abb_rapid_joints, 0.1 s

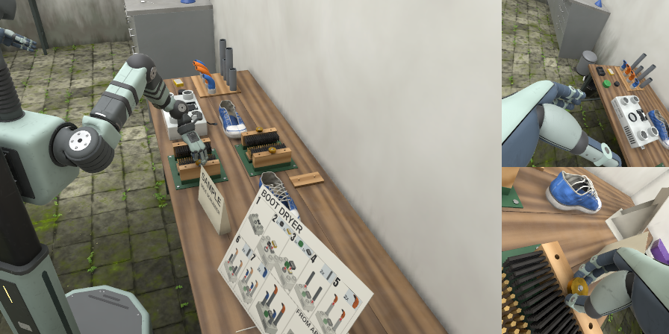R joints 120 3 9 88 56 -42 92, 464 -335 88, 0 0 -100, -55 -83 0, 20, tips 13 22 104, 21 54 105, 5 56 105, -9 36 47. L joints 153 77 73 106 72 -18 18, 479 313 449, 36 -84 -42, -77 -52 38, 81, tips 13 10 103, 18 -89 104, 3 -89 105, -11 -90 102. Torso joints 694. Base. Camera -663 -907 967, 77 25 -59, 32 -95 1
T_ROB_R: MoveAbsJ [120.1,3.4,8.8,88.4,55.9,-41.8,91.5], vmax, fine, tool0;
T_ROB_R: g_MoveTo 20.4;
T_ROB_R: Set_thumb [13.4,22.0,104.4];
T_ROB_R: Set_index [21.0,54.2,105.2];
T_ROB_R: Set_middle [5.1,55.8,105.1];
T_ROB_R: Set_ring [-9.1,36.0,46.9];
T_ROB_L: MoveAbsJ [152.8,77.2,73.5,105.6,72.1,-18.4,18.2], vmax, fine, tool0;
T_ROB_L: g_MoveTo 80.6;
T_ROB_L: Set_thumb [12.6,10.3,103.3];
T_ROB_L: Set_index [17.7,-89.0,104.3];
T_ROB_L: Set_middle [3.4,-89.5,105.3];
T_ROB_L: Set_ring [-10.6,-90.1,102.1];
Set_torso [694.1];
Set_base [0.0,0.0,0.0];

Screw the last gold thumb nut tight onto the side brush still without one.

T_ROB_R: MoveAbsJ [114.0,5.1,8.0,73.9,62.8,-59.9,100.1], vmax, fine, tool0;
T_ROB_R: g_MoveTo 5.6;
T_ROB_R: Set_thumb [15.7,46.1,95.5];
T_ROB_R: Set_index [18.5,41.7,101.2];
T_ROB_R: Set_middle [5.0,43.8,100.1];
T_ROB_R: Set_ring [-9.1,36.1,46.8];
T_ROB_L: MoveAbsJ [152.9,77.4,73.5,105.7,72.2,-18.5,18.2], vmax, fine, tool0;
Set_base [0.1,-0.1,0.0];
